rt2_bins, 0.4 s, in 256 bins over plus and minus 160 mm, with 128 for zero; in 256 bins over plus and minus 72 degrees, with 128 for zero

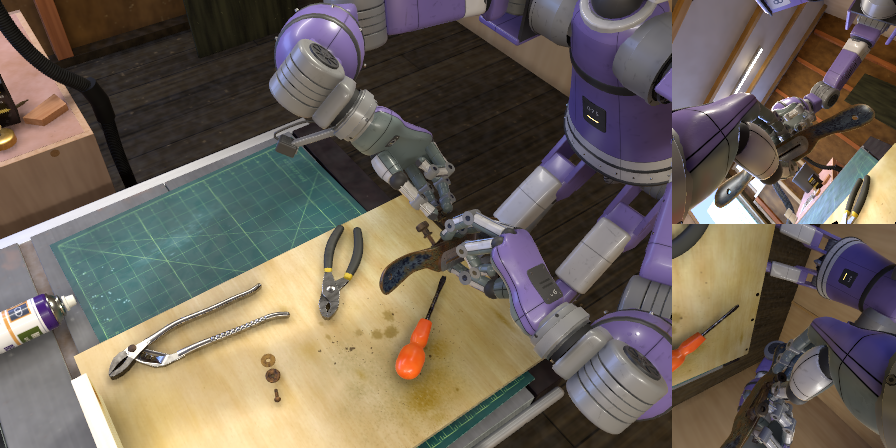R 506 102 1066, -1 94 -34, -86 -17 -47, 10, tips 15 32 124, 24 58 126, 6 57 126, -10 40 66. L 521 164 1052, 25 -83 -49, 25 55 -80, 25, tips 15 -29 124, 24 -68 125, 6 -70 125, -10 -43 55. Camera 892 459 1618, -37 -55 -75, -84 55 1

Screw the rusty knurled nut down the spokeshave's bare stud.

0 129 128 127 116 200 97 255 130 138 125 127 124 127 128 126 127 128 127 126 128 128 128 128 128 128 229 128 128 128 128 128 128 128 128 128 128 128 128
